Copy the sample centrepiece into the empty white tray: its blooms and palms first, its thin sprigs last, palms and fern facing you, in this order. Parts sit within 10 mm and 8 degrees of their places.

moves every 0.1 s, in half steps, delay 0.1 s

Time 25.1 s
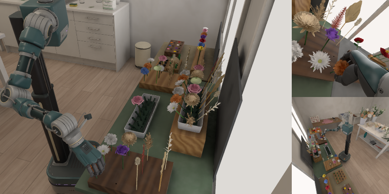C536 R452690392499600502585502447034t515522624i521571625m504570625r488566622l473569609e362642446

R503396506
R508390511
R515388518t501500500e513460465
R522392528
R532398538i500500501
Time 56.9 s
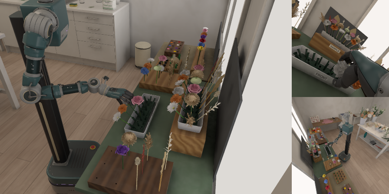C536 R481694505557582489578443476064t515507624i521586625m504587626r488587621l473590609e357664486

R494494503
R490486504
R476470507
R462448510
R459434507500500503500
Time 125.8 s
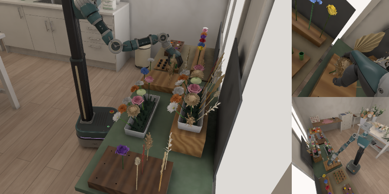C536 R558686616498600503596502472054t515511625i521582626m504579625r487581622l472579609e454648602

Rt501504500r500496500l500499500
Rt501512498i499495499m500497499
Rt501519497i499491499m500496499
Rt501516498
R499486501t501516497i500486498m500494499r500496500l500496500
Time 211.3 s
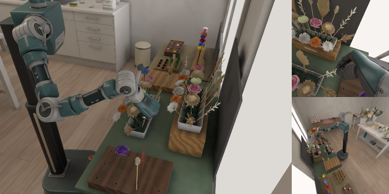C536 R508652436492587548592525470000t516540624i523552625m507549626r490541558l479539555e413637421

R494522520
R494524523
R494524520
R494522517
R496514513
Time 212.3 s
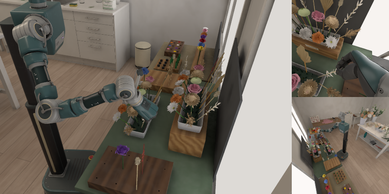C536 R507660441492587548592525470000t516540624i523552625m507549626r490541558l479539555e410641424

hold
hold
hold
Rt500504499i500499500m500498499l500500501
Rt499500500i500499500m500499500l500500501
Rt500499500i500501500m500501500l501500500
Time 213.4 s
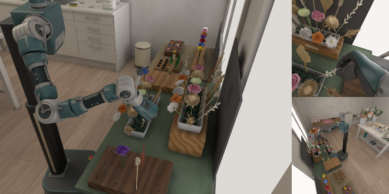C536 R507660441492587548592525470004t516536625i523556625m507553626r490541558l478539555e410641424

Rt499494500r500499506
Rl500500503
Rr500500504
Rr500500502
R497494500r500500502
R499484496
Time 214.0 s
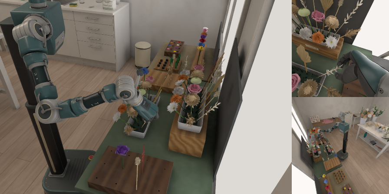C536 R507660441492587548592525470022t515528624i523565625m506566625r490540565l478539559e410641424

R500468486
R502450473
R500446455496498499500
R495452435490492496500
R489468418483486494500
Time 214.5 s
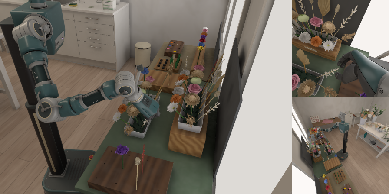C536 R507652435492588548592525470022t515528625i523565625m506566625r490540566l479539559e413637421

R484484407477484491500
R482498402473482490500
R479508402473480490500
R479510402473480490500
R479510402473480490500
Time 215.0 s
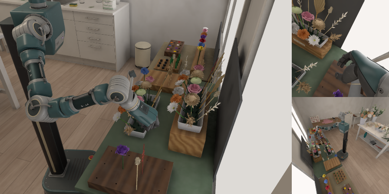C536 R504649410492595529597514481022t515528624i523565625m506566625r490540566l479539559e408629412

R481504401472480491500
R481502404473480490500
R482500414477484491500
R483502429484490496500
R488504450492496497500
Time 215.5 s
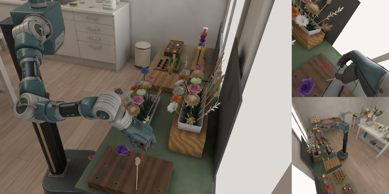C536 R500651385497600507600503496022t515528624i523565625m506566625r490540566l479539559e402624407

R492508472496498499500
R494508489
hold
hold
R497498503
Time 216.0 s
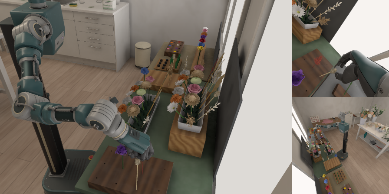C536 R498653377498600503600502498022t515528624i523565625m506566625r490540566l479539559e402623406

hold
R497500503t500497500i500503500m500503500
R497504506t500493500i500507500m500507500
R494512508
R494524508
R494532506500502500500
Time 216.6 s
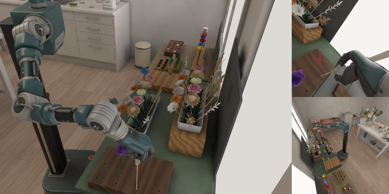C536 R498655377498600503600502498034t515522625i523571625m506572625r490540566l479539559e401623406

R497528503
R497518503
hold
hold
hold
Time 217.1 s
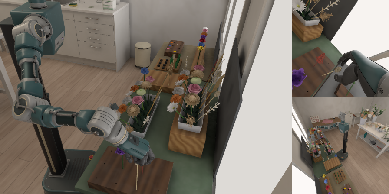C536 R497661378498600503600503497035t515522624i523572625m506572625r490540566l479539559e400626407

hold
Rt500504500i500499500m500498500
Rt500506500i500496500m500496500
Rt500506500m500496500
Rt500505500i500496500m500496500
Rt500505500i500496500m500496500
Rt500504500m500496500
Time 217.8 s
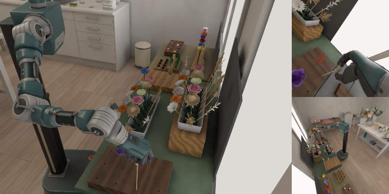C536 R497660378498600503600502497026t515527624i523568625m506569625r490540566l479539559e400626407

Rt500504500i500496500m500496500
Rt500505500i500496500m500496500
Rt500503500i500496500m500495500
Rt500499499i500496500m500495500
Rt500504499i500499500m500499500
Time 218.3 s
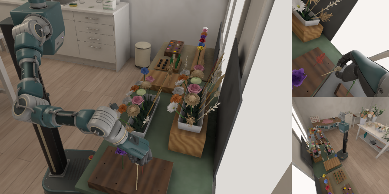C536 R497660378498600503600502497015t515533625i523563625m506562625r490540566l479539559e400626407

Rt501510497i500499499m500499498r500501499l500500499
Rt501515496i500498499m500498498r500500497l501500497
Ri499496498m499496498
R497498503t501511497i499495498m499495498r500500497l501501497
Rr500500497l501501497
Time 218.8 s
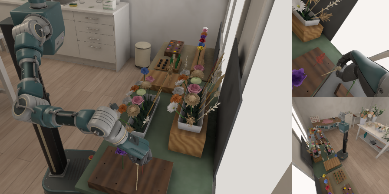C536 R497660378498600503600502497012t515535624i524563625m506562625r491540563l479539557e400626407

Rt501509497
Rr500500497l500500498
hold
Ri499495499r499501497l500500498
Rl501500502
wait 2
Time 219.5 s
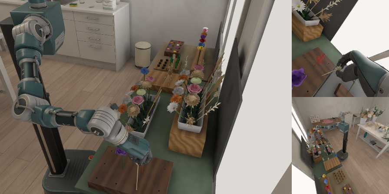C536 R497660378498600503600502497011t515536624i523562625m506561624r490540558l479540553e400626407

Rl501499501
hold
Rl501499501
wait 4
R494498508497500497500
R491496514496500496500
R493486513
R496472507497500500500
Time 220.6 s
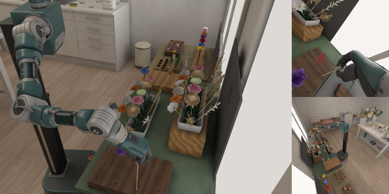C536 R497660378499600502600501497010t515536624i523562625m506561624r490541558l480539555e399626407

R497450503
R499434504
R507430510
R520442523503500500500
R544460541506500503500
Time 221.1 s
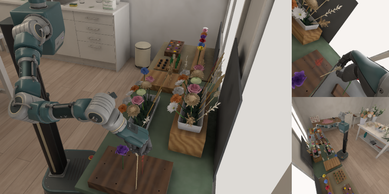C536 R497648379499600501600501497010t515536624i523562625m506561624r490541558l480539555e400622405

R563476558510502504500
R576492574514502506500
R577502581516502507500
R572512584516502507500
R562516588516502507500
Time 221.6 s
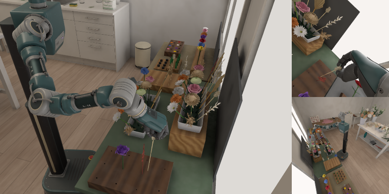C536 R514643394495599510600505497010t515536624i523562625m506561624r490541558l480539555e417620411

R548522596517502506500
R535522603517502506500
R515518609516502507500
R497510610516502507500
R480500610516502507500
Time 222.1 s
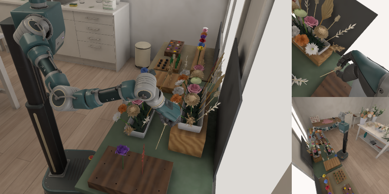C536 R525648419489597524599512496010t515536624i523562625m506561624r490541558l480539555e429624421

R470492609518502507500
R464488606516502507500
R463492602514500506500
R466502587510500504500
R470512569507500504500
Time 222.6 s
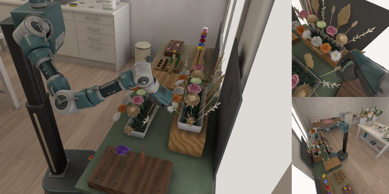C536 R520647444485592535598518496010t515536624i523562625m506561624r490541558l480539555e427632426

R479516544
R487516524
R494510511
hold
hold
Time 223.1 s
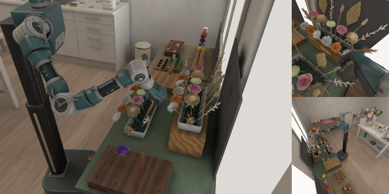C536 R515650456483590539598520496010t515536624i523562625m506561624r490541558l480539555e424637429

hold
R496506504501502496500
R496514504504502493500
R494512503503502494500
hold
hold
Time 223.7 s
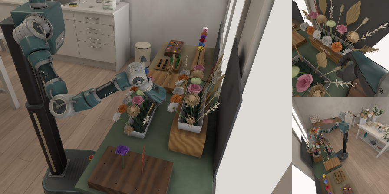C536 R514652457485590541598518496010t515536624i523562625m506561624r490541558l480539555e422639429

hold
R497502506
hold
R496504507
R497504506
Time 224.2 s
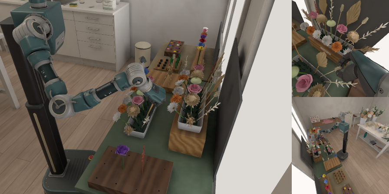C536 R514653457486590541598517496010t515536624i523562625m506561624r490541558l480539555e422639429

R497508506
R499510504
R496516507
R496520510
R493524513
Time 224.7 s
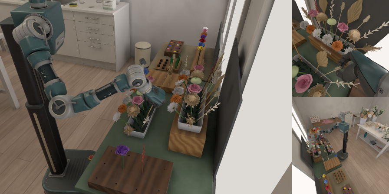C536 R514655458486590541598517496010t515536624i523562625m506561624r490541558l480539555e421640430

R493526516
R491526517
R491522514
R493514510
R496508507
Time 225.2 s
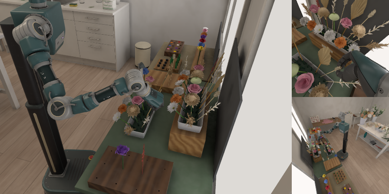C536 R513662461486590541598517496010t515536624i523562625m506561624r490541558l480539555e418643431

hold
hold
hold
Rt500504498i500498499m500498499l500500501
Rt500499500i500499500m500499500l500500501
Ri500501500m500501500l501500500
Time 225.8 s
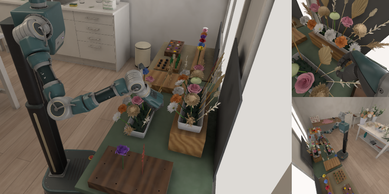C536 R513663462486590541598517496011t515536623i523562625m506561624r490541558l479538556e418644431

Rt500499500i500502500m500502500l501500500
Rt500499500i500503500m500503500
Rt500498500i500503500m500503500
Rt500493500i500505500m500505500r500500502l500500501
Rt500493500i500503500m500503500r500498503l500500502
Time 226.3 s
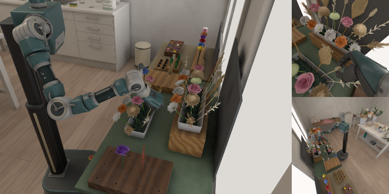C536 R513663462486590541598517496016t515533624i523565625m506564625r490541558l479538556e418644431

Rt500494500r500499506
Rl500500502
R497494500m500501500
R499484496r500500502
R502468484r500500502l500501501
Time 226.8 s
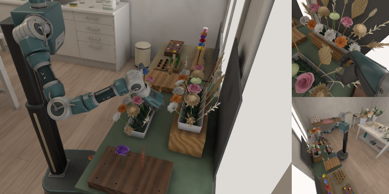C536 R512662461486590541598517496027t515526624i523568625m506568625r490540564l478538559e418644431

R503454469497502500500
R497452449489504500500r500501501
R492462432477506500500m500500501
R483476424467506498500l501500500
R476488419465508498500
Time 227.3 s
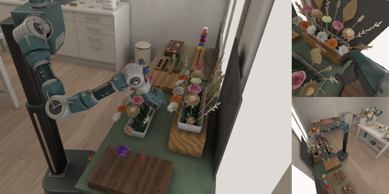C536 R512653449487594532598517491028t515526624i523568625m506569625r490540566l478539559e420638426

R472496421462508498500
R471498419462508498500
R472498421462508498500
R474498419462508498500
R481502421462508498500
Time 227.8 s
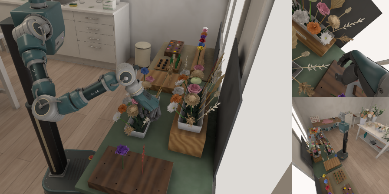C536 R506652426490599501597510480027t515526624i523568625m506568626r490540566l479539559e412632416

R488506419463508500500
R495508424469508500500
R499508431476506498500
R499506445484504498500
R497504463
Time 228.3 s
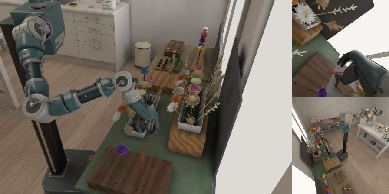C536 R504654407489597477596504472027t515526624i523568625m506568626r490540566l479539559e407628411

R499502482
R500500494
hold
hold
hold
R496506501t500497501i500502501m500502500
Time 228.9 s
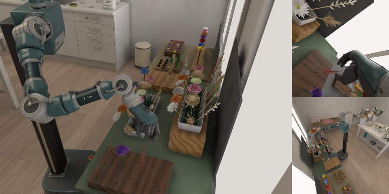C536 R504655401489596474596503471027t515526624i523568625m506568626r490540566l479539559e406627410

R496516496
R493536490i500501500
R492550486
R490556484
R492548486
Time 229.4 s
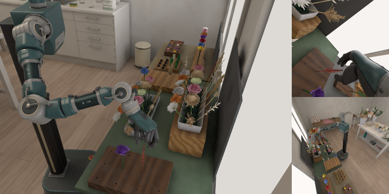C536 R504662399489596474596503472032t514523625i523570625m506570626r490540566l479539559e404629410

R494534491
R496522496
hold
hold
R497498503
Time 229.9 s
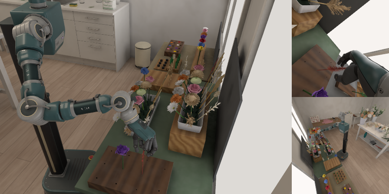C536 R502670397489596474596503472032t514523625i523570625m506570626r490540566l479539559e401631411

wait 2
Rt501507500i500495500m500494500
hold
Rt500507500i500495500m500494500
Rt500505500i500495500m500494500
Rt500505500i500495500m500494500
Rt500506500i500495500m500494500
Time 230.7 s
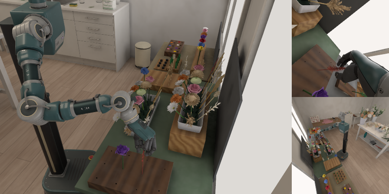C536 R502670397489596474596503472017t515531625i523564625m506563626r490540566l479539559e401631411

Rt500506500i500495500m500494500
Rt500506500i500495500m500494500
Rt500506500i500495500m500494500
Rt500506500i500494500
Rt500504499i500499500m500498499
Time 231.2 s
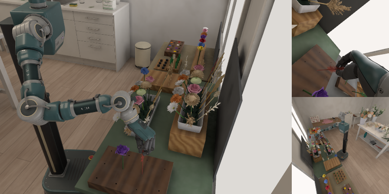C536 R502670397489596474596503472002t515538625i523556626m506554626r490540566l479539559e401631411

Rt500509496i499497498m500496497r500500499l500500499
Rt501513494i499496497m500494496r500500497l500500497
Rt501514494i499494497
Rt501513496r500500497l501500497
Rr500500497l501501498
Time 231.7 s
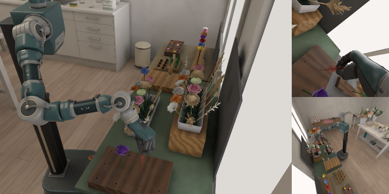C536 R502670397489596474596503471000t515540624i524555625m506553626r490540563l479539557e401631411

Rm499494497l501501498
Rr500500497l500500498
hold
Rr500501498l501499501
hold
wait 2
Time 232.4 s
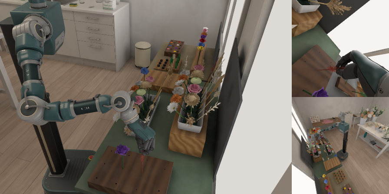C536 R502670397489596474596503472000t515540625i524555625m506553626r490541559l479539555e401631411

Rl501499501
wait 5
R496498507497500497500
R494496511494500497500
R493488510
R496474504
R497450503
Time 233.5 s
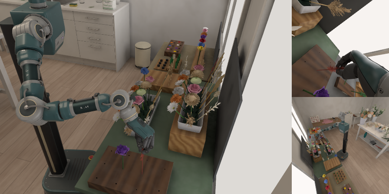C536 R502669398490595471596501471000t515540625i524555625m506553626r490541559l480538556e400631411

R499428501
R497408503
R496396501
R494390500
R490390499501500501500
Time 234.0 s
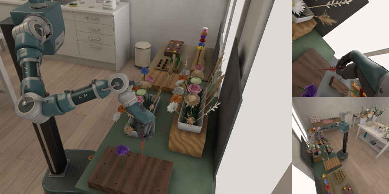C536 R502648397491595471596501471000t515540625i524555625m506553626r490541559l480538556e403625408

R487392496
R487390496
R489390497501500501500
R493392499
R501396501
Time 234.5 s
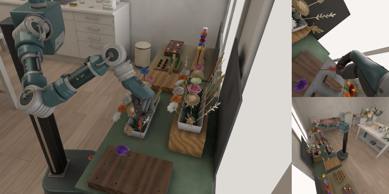C536 R500621396490596473596502472000t515540625i524555625m506553626r490541559l480538556e410615405

R508402506501500501500
R510416507
R507432507
R501454504
R497470503
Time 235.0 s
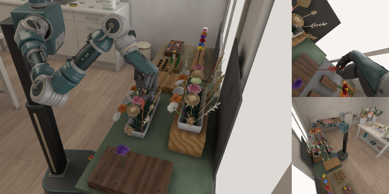C536 R502601397489596473596503472000t515540625i524555625m506553626r490541559l480538556e421605407

R496486501
hold
hold
hold
B501504500
B502511500
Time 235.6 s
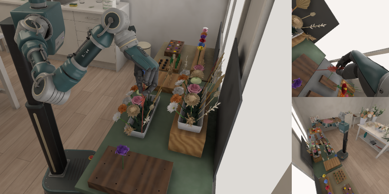C536 R502597397489596473596503472000t515540625i524555625m506553626r490541559l480538556e423603408

B504521500
B506531500
B508539500
B509547499
B510553499
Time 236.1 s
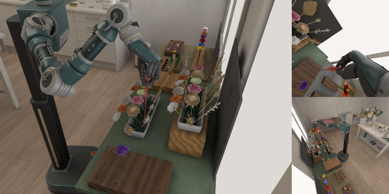C536 R505597410489596473596503472000t515540625i524555625m506553626r490541559l480538556e426603419

B511559499
B512564500
B513568499
B514572499
B514574499
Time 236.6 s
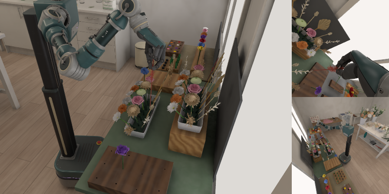C536 R512597441489596473596503471000t515540625i524555625m506553626r490541559l480538556e432604449

B514575500
B514574499
B514572499
B513570499
B512567499
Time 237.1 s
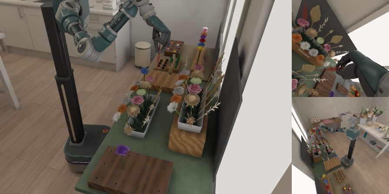C536 R519597478489596473596503471000t515540625i524555625m506553626r490541559l480538556e439604486

B512563499
B511557499
B510550500
B508542500
B507535500
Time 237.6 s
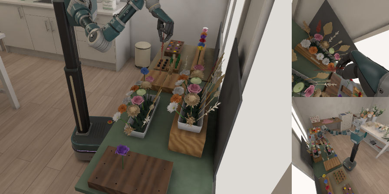C536 R526597507489596473596503471000t515540625i524555625m506553626r490541559l480538556e446604516

B505527499
B503518499
R497498503 B502509500
hold
hold
